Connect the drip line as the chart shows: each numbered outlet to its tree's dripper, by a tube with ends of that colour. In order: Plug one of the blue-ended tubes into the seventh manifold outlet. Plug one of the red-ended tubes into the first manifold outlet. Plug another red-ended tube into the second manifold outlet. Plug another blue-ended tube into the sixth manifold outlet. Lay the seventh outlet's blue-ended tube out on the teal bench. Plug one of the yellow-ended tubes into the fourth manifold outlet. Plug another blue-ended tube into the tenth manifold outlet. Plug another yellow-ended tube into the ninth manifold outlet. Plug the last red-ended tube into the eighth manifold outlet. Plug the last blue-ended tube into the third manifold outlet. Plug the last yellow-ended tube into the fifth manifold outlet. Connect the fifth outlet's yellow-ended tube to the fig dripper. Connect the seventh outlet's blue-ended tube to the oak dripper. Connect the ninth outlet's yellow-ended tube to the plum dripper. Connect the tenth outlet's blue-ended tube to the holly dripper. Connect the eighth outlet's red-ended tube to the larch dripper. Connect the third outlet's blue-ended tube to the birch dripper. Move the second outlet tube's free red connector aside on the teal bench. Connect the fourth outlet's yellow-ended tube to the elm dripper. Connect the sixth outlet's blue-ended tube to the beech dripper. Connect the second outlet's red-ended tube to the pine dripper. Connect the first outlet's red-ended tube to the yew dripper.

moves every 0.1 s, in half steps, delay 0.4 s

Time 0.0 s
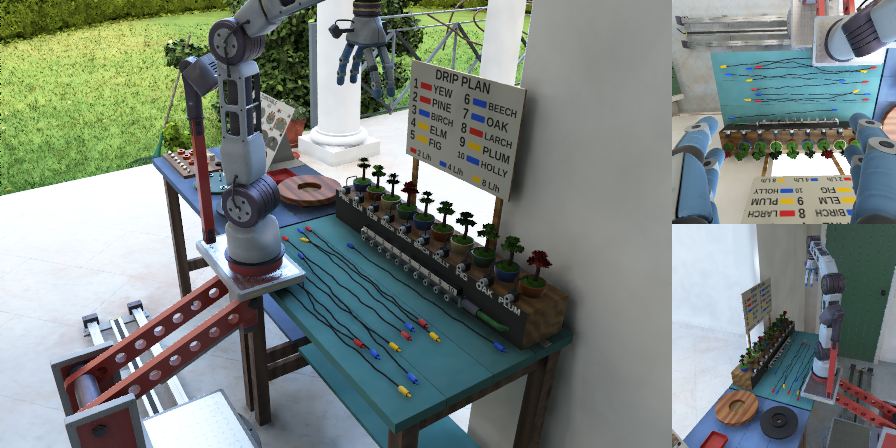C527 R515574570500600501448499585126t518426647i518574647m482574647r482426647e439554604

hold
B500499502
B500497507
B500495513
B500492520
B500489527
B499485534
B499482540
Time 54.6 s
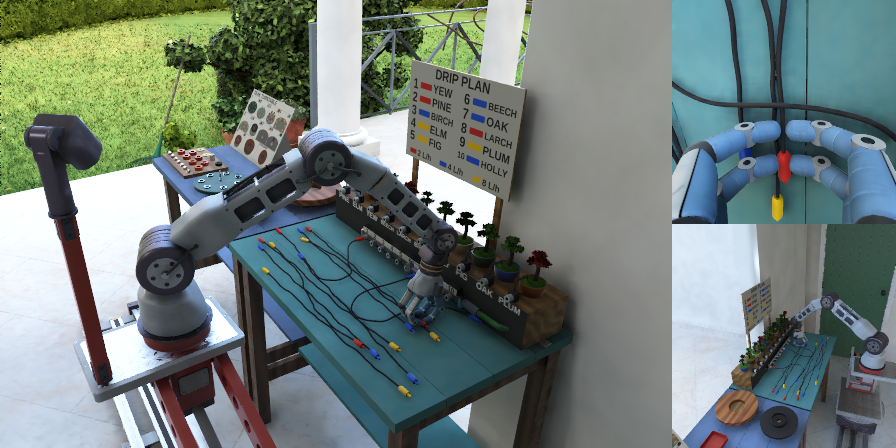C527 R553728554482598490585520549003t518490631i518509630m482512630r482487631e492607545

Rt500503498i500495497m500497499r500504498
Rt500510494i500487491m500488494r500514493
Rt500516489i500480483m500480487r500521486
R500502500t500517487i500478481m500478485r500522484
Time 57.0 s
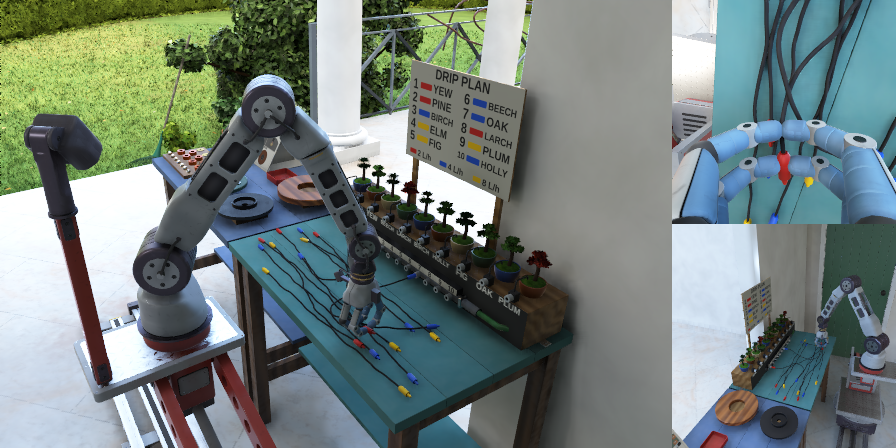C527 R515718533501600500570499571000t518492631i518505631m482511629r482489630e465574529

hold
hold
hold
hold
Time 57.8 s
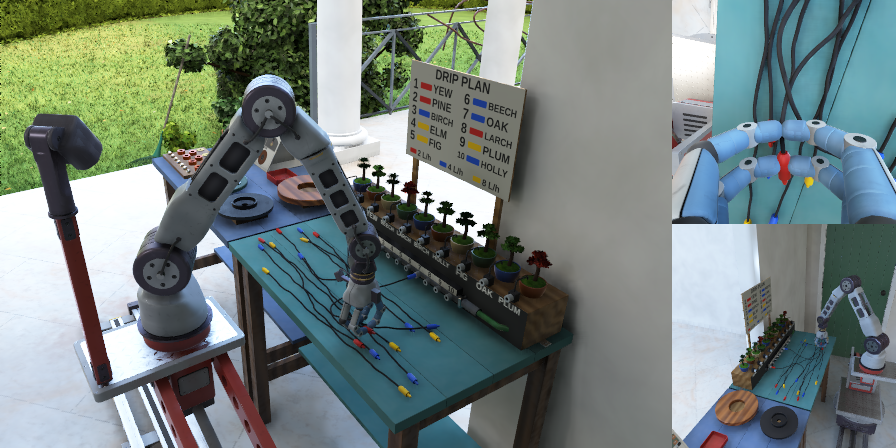C527 R515718533500600500570500571000t518492631i518505631m482511629r482489630e465574529

R500500500500498500500
R497500500500496500500
R493502498500492500500
R488502494500482500500
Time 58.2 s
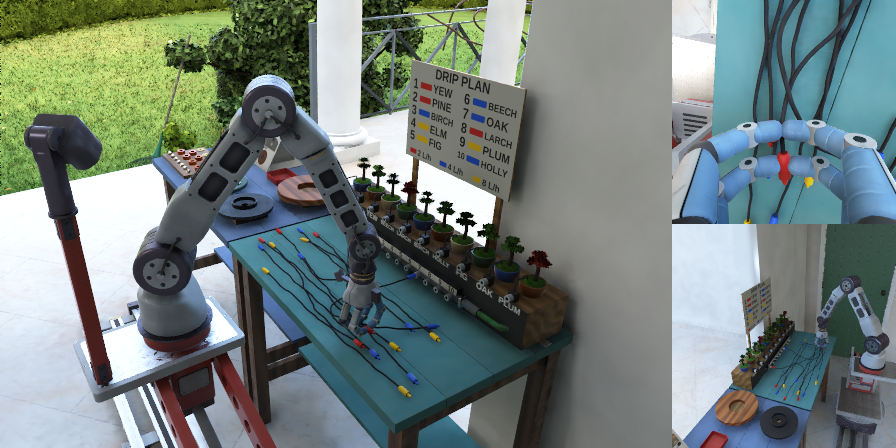C527 R515718533500600500570500571000t518492631i518505631m482511629r482489630e465574529

R481504491500474500500
R476506491500470500500
R474508489498466501500
R473506490498466501500
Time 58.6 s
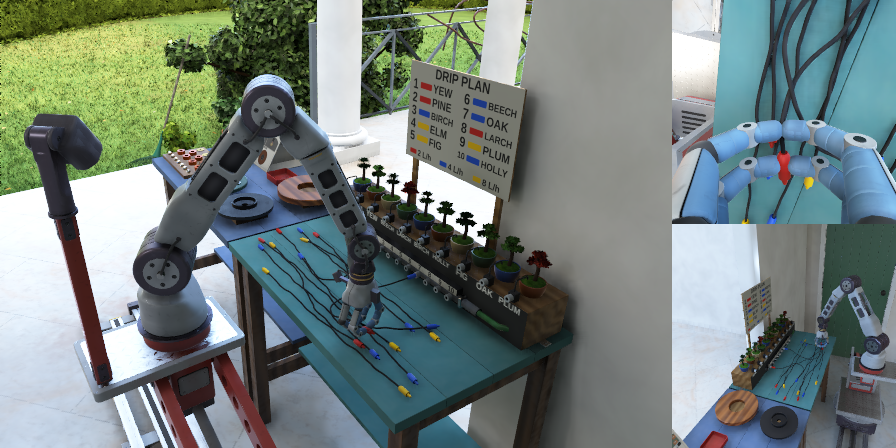C527 R514718532500600500567500574000t518492631i518505631m482511629r482489630e465574529

R474506492500466500500
R473504497500464500500
R475502503500464500500
R476502511500464500500r500523484
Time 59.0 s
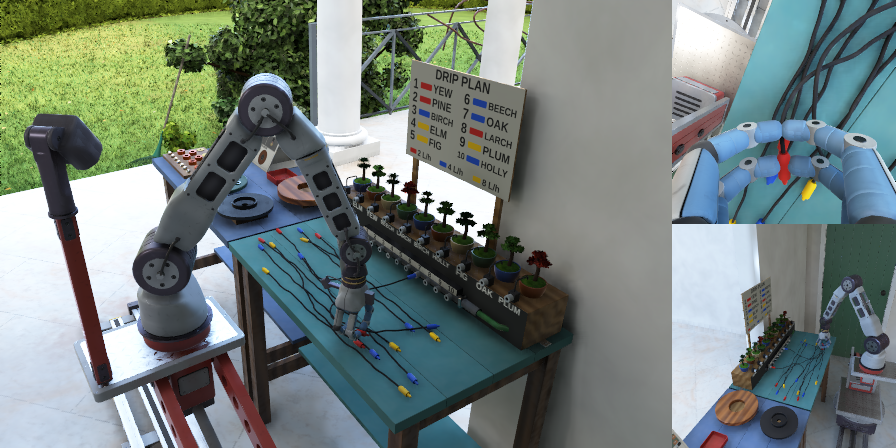C527 R509719530500600500548500588000t518492631i518505631m482511629r482489630e464574528

R476502515498466501500
R475500521498466501500
R477500522501464502500
R477500522501464502500
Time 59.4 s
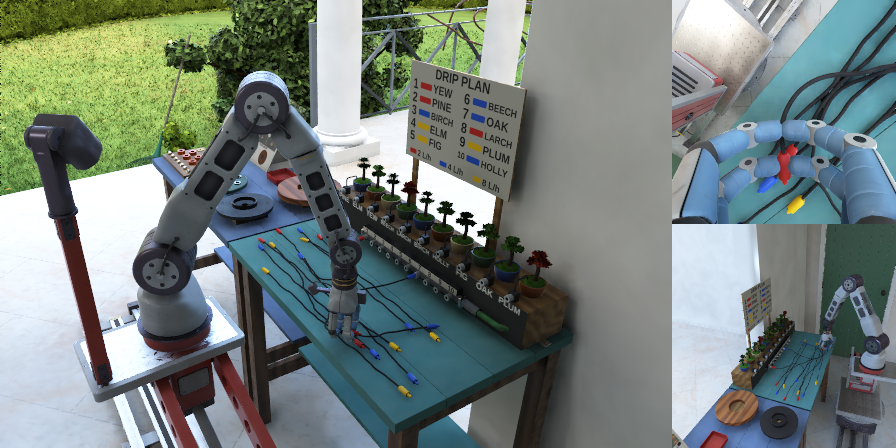C527 R503720530501600500524500597000t518492631i518505631m482511629r482489630e462572528

R478500521500466500500
R480500520500468500500
R480500517500472500500
R487500512500480500500
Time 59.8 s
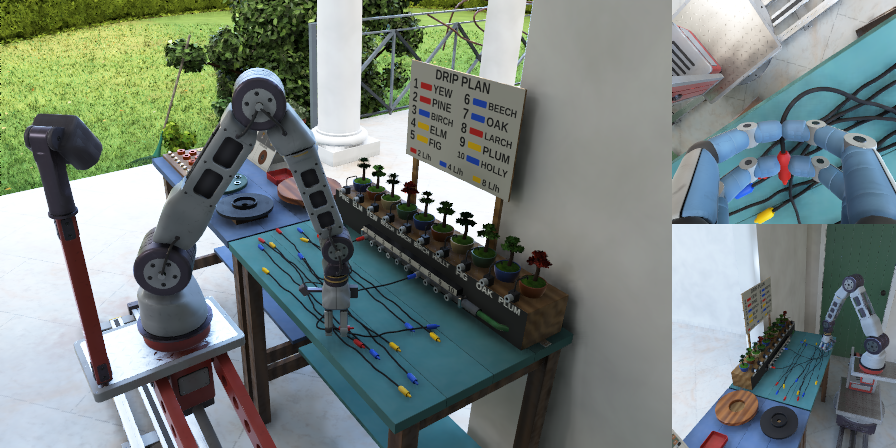C527 R498720535500600500498500600000t518492631i518505631m482511629r482489630e460571530

R490500507500488500500
R495500504500494500500
hold
hold
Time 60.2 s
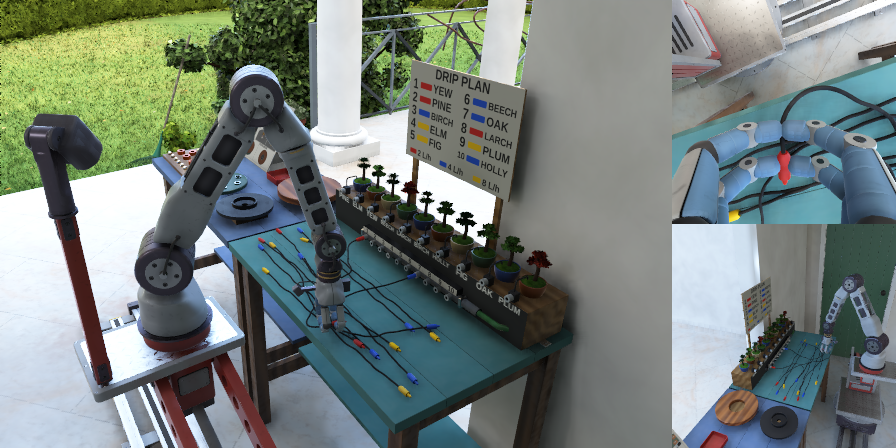C527 R494720539500600500476500597000t518492631i518505631m482511629r482489630e458570533

R514498505500498500500
R527496510
R551490519500496500500
R572486527500494500500
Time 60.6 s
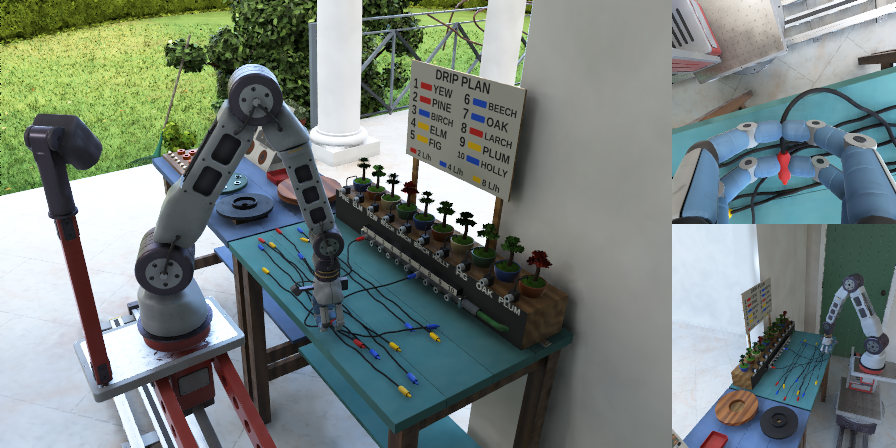C527 R493720539500600500472500596000t518492631i518505631m482511629r482489630e457570534

R588482535500492500500
R593482538500492500500
R592482547500490500500
R588484555500488500500
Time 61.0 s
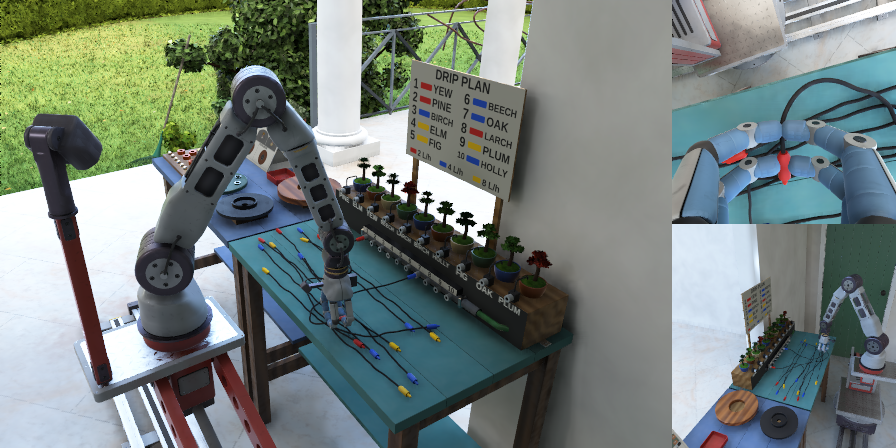C527 R501718542500600500469500595000t518492631i518505631m482511629r482489630e459571534

R583486563502486499500
R578488569502486499500
R567490577500486500500
R553490585500486500500
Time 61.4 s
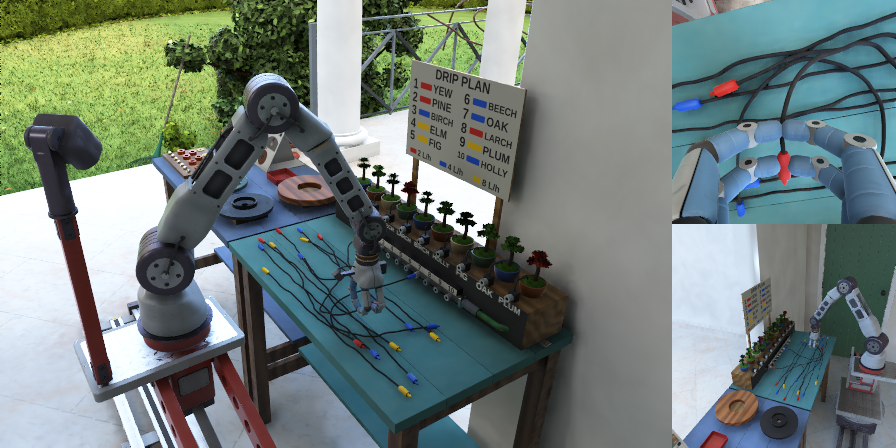C527 R520715551500600499463500593000t518492631i518505631m482511629r482489630e465575538

R530492595502488499500
R509494600502490499500
R486496602
R468498598502498499500
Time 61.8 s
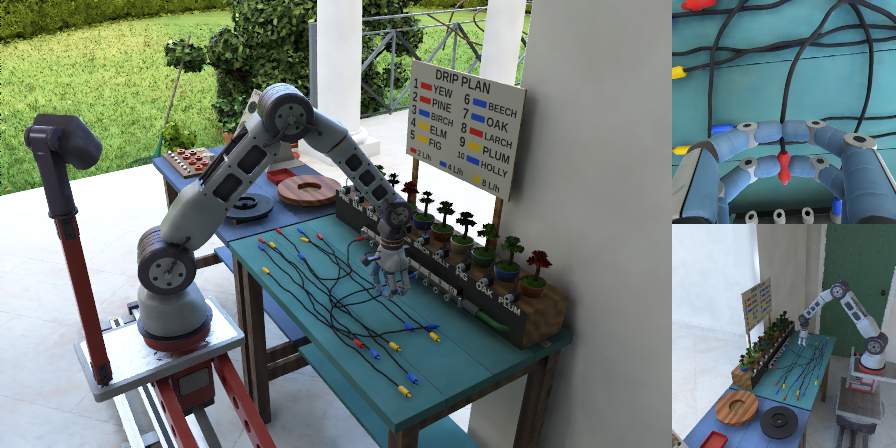C527 R536712566499600499453500588000t518492631i518505631m482511629r482489630e471582545

R458500595
R453500594503500500500
R450502594505500504500
R449504592509500506500
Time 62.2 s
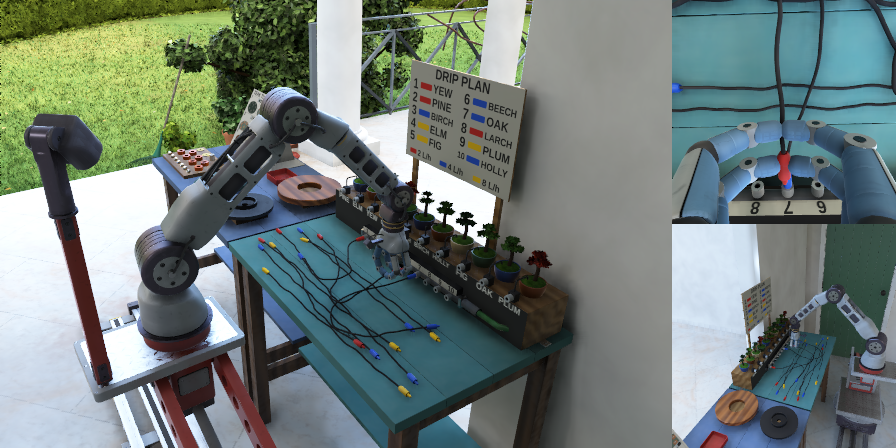C527 R537711587500600500448500586000t518492631i518505631m482511629r482489630e472587556

R450508591513500508500
R449510592517502510500
R448514591518502511500
R450516587519502513500
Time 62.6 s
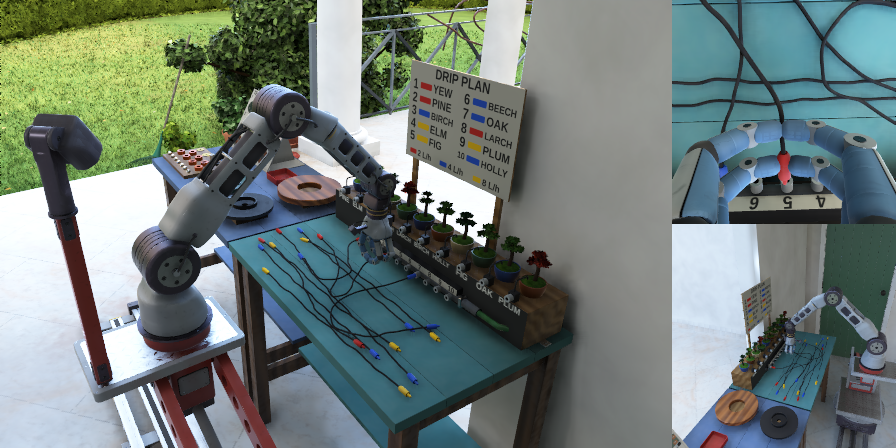C527 R527711607498600502448498585000t518492631i518505631m482511629r482489630e468588566

R472524573517502510500
R496530555513502508500
R512530533
R516522518
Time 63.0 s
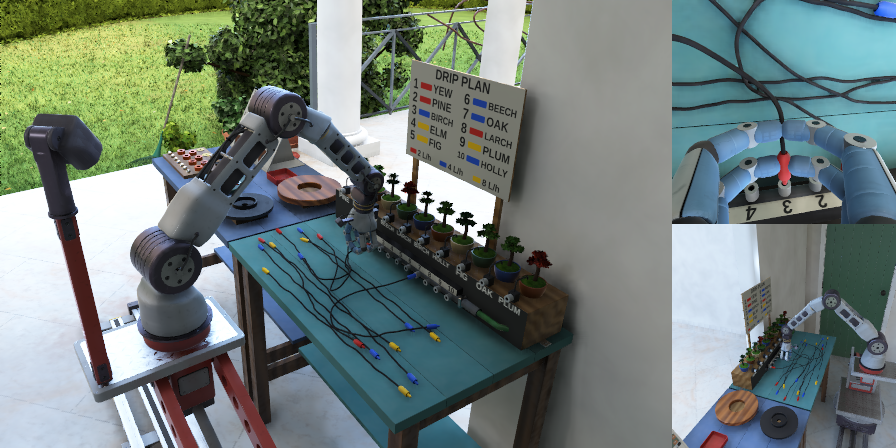C527 R516714627492599513450484585000t518492631i518505631m482511629r482489630e465590573

R512512509
hold
hold
hold
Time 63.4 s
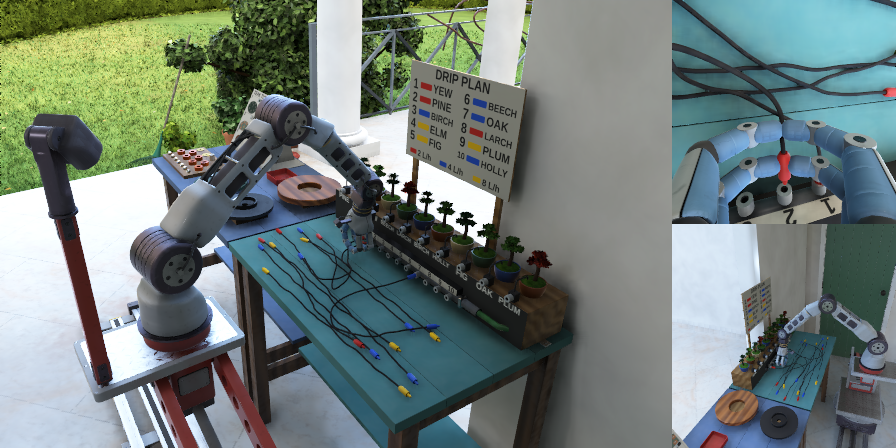C527 R515719638488597520451476584000t518492631i518505631m482511629r482489630e467597579

hold
hold
hold
hold
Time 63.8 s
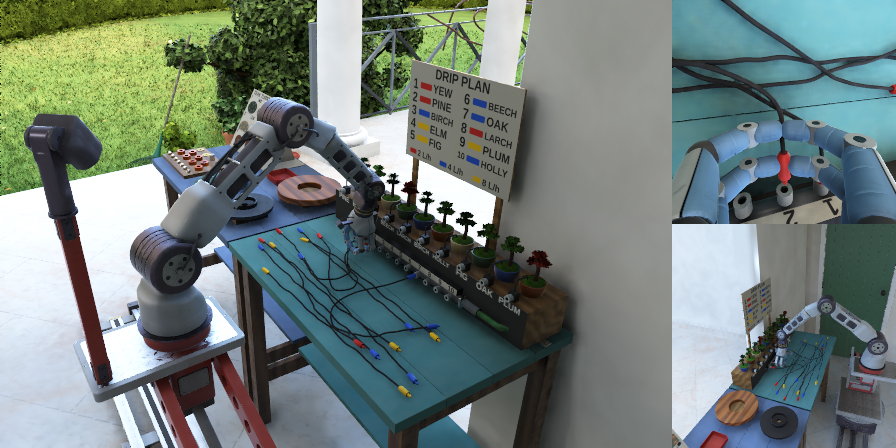C527 R516720639487597521451476584000t518492631i518505631m482511629r482489630e468599580

hold
hold
hold
R507502502
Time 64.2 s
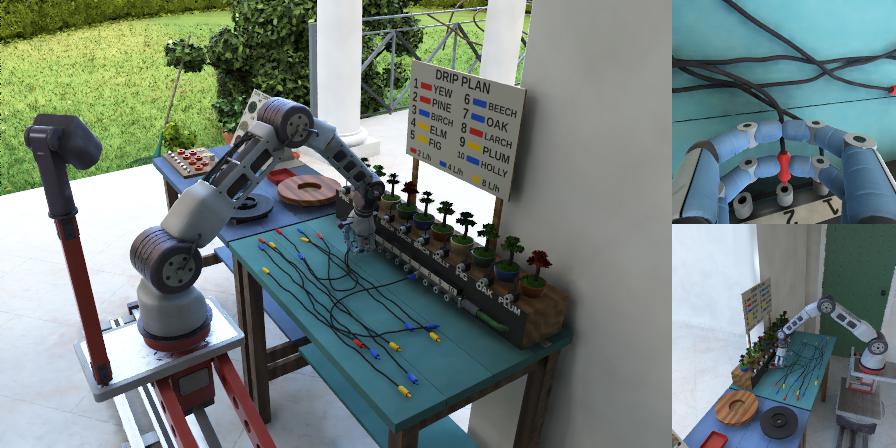C527 R516720639488597521452476584000t518492631i518505631m482511629r482489630e468598580

R513504508500498500500
R516506508
R513506508
R513502508
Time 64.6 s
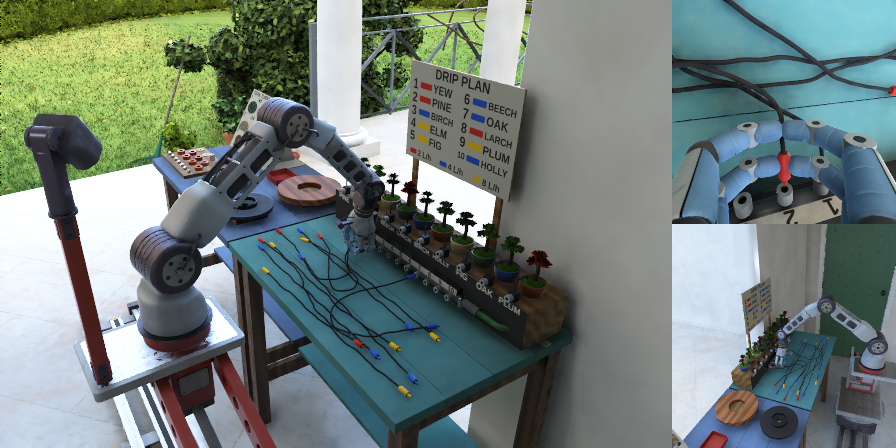C527 R516720639488597521451476584000t518492631i518505631m482511629r482489630e468598580

R513498508
R516496508
R514498509
R513498508
